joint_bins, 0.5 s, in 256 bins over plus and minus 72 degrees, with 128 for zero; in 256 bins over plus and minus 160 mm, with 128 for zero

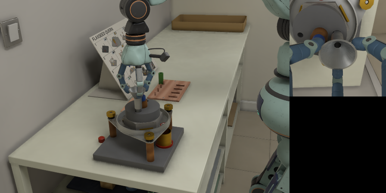R joints -38 36 83 -2 57 -21, 459 355 231, 2 2 -100, 51 86 3, 46, tips 0 -31 146, 27 16 146, -27 15 146. Torso joints 318. Base. Camera 87 1248 647, 33 -85 -41, -94 -34 -5

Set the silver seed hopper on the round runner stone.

128 130 129 128 126 128 56 128 128 128 127 128 127 128 128 128 128 128 128 128
